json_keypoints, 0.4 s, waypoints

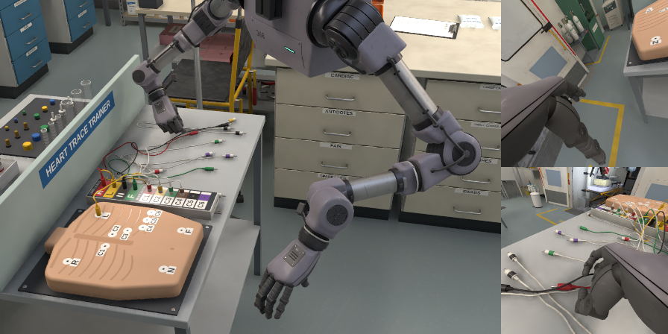R 96 -536 29, -47 12 -87, 42 90 -11, 12, tips 15 28 108, 23 65 109, 5 43 75, -11 40 66, -27 37 60. L 329 383 140, 0 0 -100, -100 0 0, 96, tips 15 12 123, 26 -105 124, 5 -106 125, -16 -106 122, -40 -102 103. Base. Camera 852 1061 1044, -45 -69 -56, -83 55 -1
{"right": {"points": [153.1, -550.5, 133.9, 89.8, -550.6, 30.8, 103.0, -522.2, 27.4], "thumb": [15.4, 27.7, 108.0], "index": [22.5, 65.0, 109.5], "middle": [5.0, 43.4, 74.7], "ring": [-11.3, 40.1, 66.0], "little": [-27.0, 37.4, 59.8]}, "left": {"points": [328.6, 382.9, 260.5, 270.7, 383.0, 140.5, 386.7, 383.0, 140.5], "thumb": [15.0, 12.0, 123.1], "index": [25.9, -105.4, 124.4], "middle": [5.0, -106.2, 125.3], "ring": [-16.1, -106.3, 121.7], "little": [-39.7, -102.0, 103.2]}, "base": [0.0, 0.0, 0.000]}

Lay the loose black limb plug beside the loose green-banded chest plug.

{"right": {"points": [130.4, -548.9, 141.8, 67.0, -548.2, 38.7, 80.8, -519.9, 35.2], "thumb": [15.4, 27.5, 108.0], "index": [22.4, 65.0, 109.4], "middle": [5.0, 43.9, 74.8], "ring": [-11.3, 40.3, 66.7], "little": [-27.3, 37.4, 59.8]}, "left": {"points": [328.6, 382.9, 260.4, 270.6, 382.9, 140.4, 386.6, 382.9, 140.4]}}
